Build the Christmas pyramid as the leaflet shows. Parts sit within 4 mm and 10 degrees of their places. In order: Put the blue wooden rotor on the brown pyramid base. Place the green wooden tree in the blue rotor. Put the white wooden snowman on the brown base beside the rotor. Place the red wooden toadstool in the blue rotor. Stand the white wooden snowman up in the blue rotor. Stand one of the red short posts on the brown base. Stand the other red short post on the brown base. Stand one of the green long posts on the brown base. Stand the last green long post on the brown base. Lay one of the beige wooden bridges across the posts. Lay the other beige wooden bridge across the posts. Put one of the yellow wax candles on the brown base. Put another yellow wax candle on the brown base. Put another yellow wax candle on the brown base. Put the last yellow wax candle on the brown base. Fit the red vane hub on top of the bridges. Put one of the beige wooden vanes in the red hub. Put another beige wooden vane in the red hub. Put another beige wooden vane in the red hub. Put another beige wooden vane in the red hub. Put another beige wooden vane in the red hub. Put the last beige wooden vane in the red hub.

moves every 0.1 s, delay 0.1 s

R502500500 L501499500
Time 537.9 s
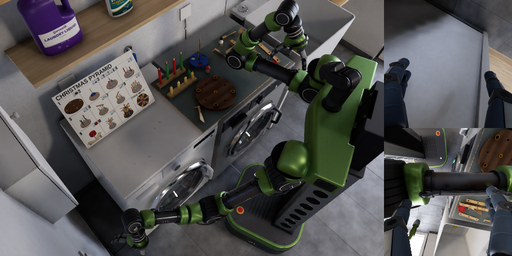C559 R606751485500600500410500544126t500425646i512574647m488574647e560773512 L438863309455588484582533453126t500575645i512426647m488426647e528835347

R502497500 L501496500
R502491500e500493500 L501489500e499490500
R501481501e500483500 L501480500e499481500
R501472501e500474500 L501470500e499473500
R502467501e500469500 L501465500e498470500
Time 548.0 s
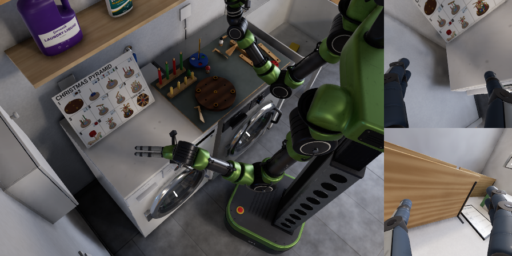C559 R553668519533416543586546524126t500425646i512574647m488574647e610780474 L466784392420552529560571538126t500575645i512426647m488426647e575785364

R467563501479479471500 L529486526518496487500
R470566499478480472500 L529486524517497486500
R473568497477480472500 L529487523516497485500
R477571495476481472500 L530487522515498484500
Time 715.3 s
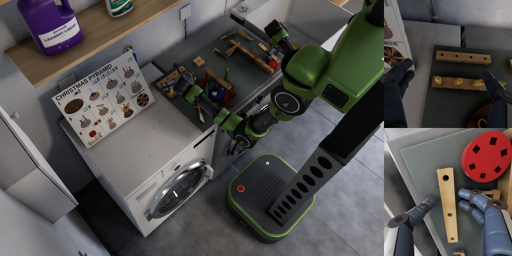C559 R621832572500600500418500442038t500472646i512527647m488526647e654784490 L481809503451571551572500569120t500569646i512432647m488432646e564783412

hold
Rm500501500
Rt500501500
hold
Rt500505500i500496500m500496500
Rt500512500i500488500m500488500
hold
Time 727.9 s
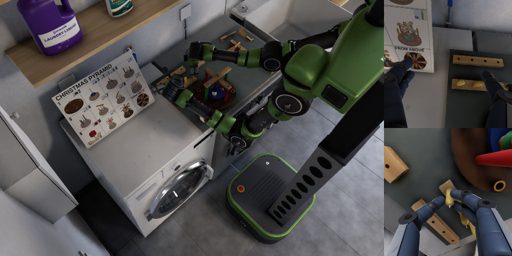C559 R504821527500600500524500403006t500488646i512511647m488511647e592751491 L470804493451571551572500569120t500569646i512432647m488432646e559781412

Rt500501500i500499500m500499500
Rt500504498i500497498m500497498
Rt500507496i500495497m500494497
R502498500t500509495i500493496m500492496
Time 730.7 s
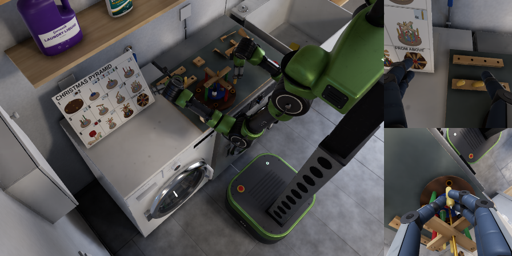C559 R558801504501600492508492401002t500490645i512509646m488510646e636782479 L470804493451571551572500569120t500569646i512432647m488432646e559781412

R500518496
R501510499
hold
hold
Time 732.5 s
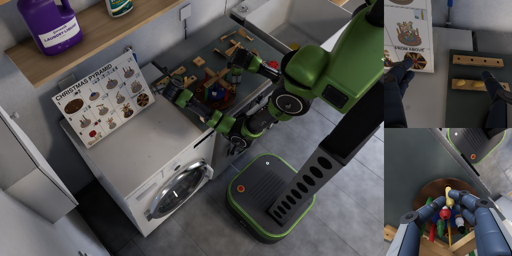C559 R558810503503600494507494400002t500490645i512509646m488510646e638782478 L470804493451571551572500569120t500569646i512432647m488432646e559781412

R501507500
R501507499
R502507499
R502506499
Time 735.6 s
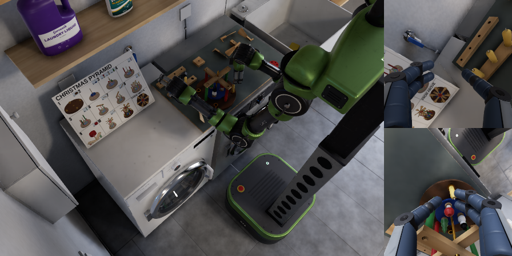C559 R561805507502600494507494400021t500481645i512519647m488519647e639782479 L473803495453550573568573493046t500532645i512468647m488469647e560782412

R549490544 L502499502490535521500t500498500i500502500m500502500
R541492538 L501499502490535521500t500493499i500506499m500506499
R532495528 L501499502490535520500t500503501i500499500m500499500
R520497517 L501499502491535520500
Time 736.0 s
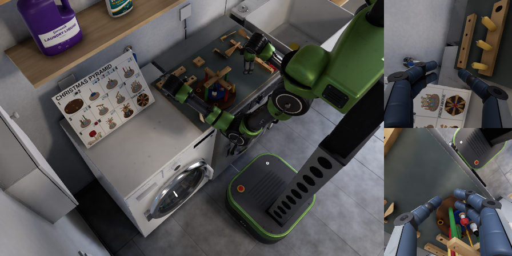C559 R574802520502600494507494400021t500481645i512519647m488519647e647784480 L474803496470550581542583464035t500526645i512474646m488474646e556780414

L501499502491536520500
L501499502491536520500
L501499502490536520500
L501499502490535520500
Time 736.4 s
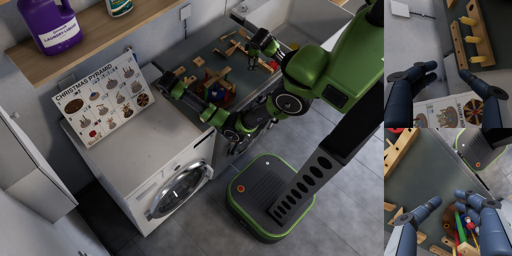C559 R579801524502600494507494400021t500481645i512519647m488519647e650785480 L474803496491554584507584447038t500528645i512473646m488473646e551778417

L501499503490535520500
L501499503490535520500
L502499503489535520500
L502499503489535521500
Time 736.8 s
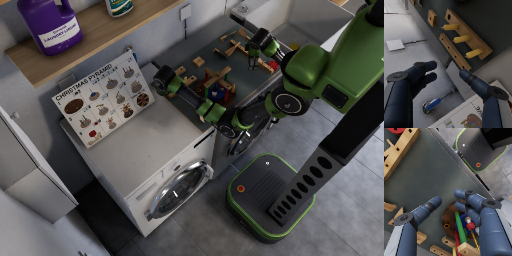C559 R579801524502600494507494400021t500481645i512519647m488519647e650785480 L474803497511564576465574443038t500528645i512473646m488473646e546775422

L502499503488534521500
L502499503487534521500
L502499504486533521500
L503499504485533521500
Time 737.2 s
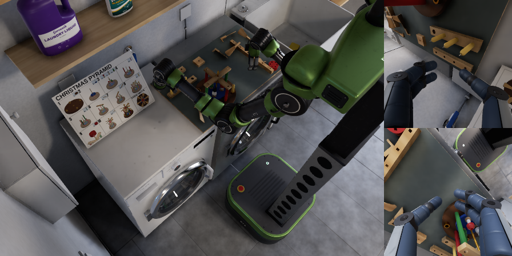C559 R579801524502600494507494400021t500481645i512519647m488519647e650785480 L475804498520575563435559452038t500528645i512473646m488473646e545773424

L503500504484532522500
L504501504483531522500
L504501504482530522500
L504501504480529522500
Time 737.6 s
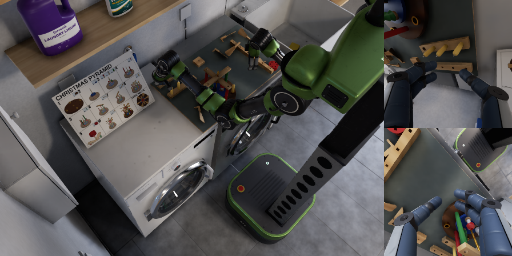C559 R579801524502600494507494400021t500481645i512519647m488519647e650785480 L475804499521588542411535471038t500529645i512473646m488473646e545772429

L504502504479528521500
L504503504477527520500
L504505503477525517500
L503510502482518512500
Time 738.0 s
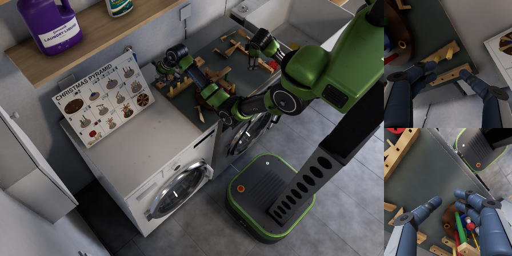C559 R579801524502600494507494400021t500481645i512519647m488519647e650785480 L476805499509598517401510495038t500529645i512473646m488473646e548772433

L502514501
L501513500
hold
hold
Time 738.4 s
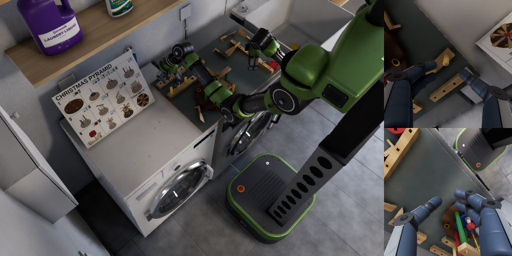C559 R579801524502600494507494400021t500481645i512519647m488519647e650785480 L476809500501600500401501510038t500529645i512473646m488473646e550771435

L501501499
hold
hold
L502505499t500496500i500503500m500503500
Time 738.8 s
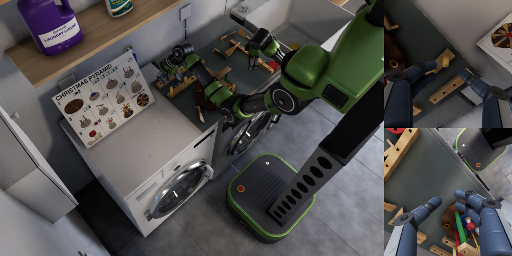C559 R579801524502600494507494400021t500481645i512519647m488519647e650785480 L476810500500600500401500510038t500529645i512473646m488473646e551772435

L503512498t500495500i500504500m500504500
L503520498
L503525499t500495500i500504500m500504500
L502524499t500495500i500504500m500504500
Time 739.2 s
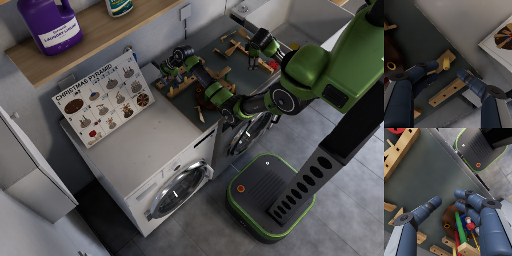C559 R579801524502600494507494400021t500481645i512519647m488519647e650785480 L477814500500600500401501510030t500524645i512476646m488477646e551772434

L502520499m500504500
L501513499t500495500i500504500m500504500
L501508499t500495500m500504500
Li500503500m500504500
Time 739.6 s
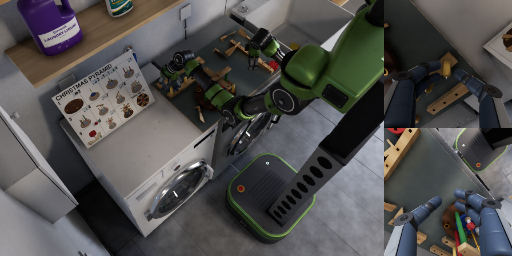C559 R579801524502600494507494400021t500481645i512519647m488519647e650785480 L477820499501600500401501510019t500518645i512481646m488482646e552773434

Lt500495500i500504500m500504500
Lt500495500m500504500
L501499500i500504500m500504500
Lt500495500i500504500m500504500
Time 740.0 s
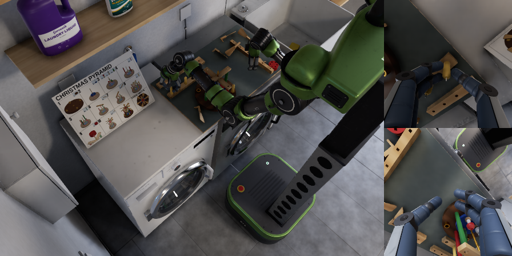C559 R579801524502600494507494400021t500481645i512519647m488519647e650785480 L477821499500600500401500510011t500513645i512484646m488486646e552773434

Lt500495500m500504500
Lt500501500i500504501m500499500
Lt500501500i500504501
hold
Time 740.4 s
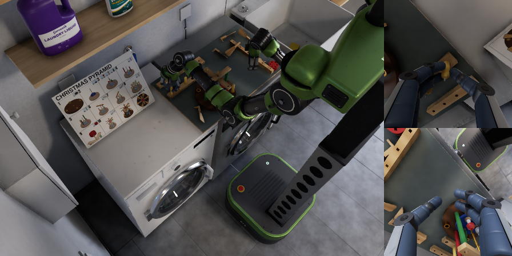C559 R579801524502600494507494400021t500481645i512519647m488519647e650785480 L477821499500600500401500510007t500512646i512489647m488486647e552773434

Li500506500
Li500506500
Lt500496499i500502499m500502500
Lt500493497i500503497m500505498
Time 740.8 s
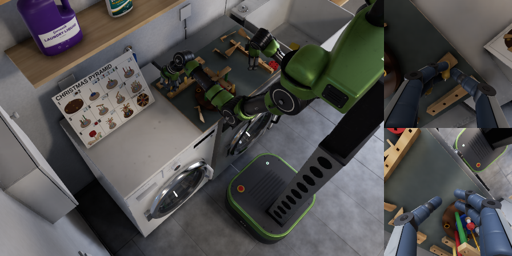C559 R579801524502600494507494400021t500481645i512519647m488519647e650785480 L477821500500600500401500510005t500512646i512493647m488486646e552773434

Lt500495498i500501498m500503499
Li500502499m500504499
Lt500496498m500505498
Lm500506498
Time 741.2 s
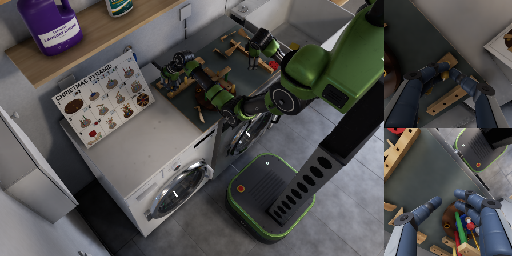C559 R579801524502600494507494400021t500481645i512519647m488519647e650785480 L477821500500600500401500510002t500509645i512494645m488486647e552773434

hold
L501497499
L501489499m500506498
L502482498
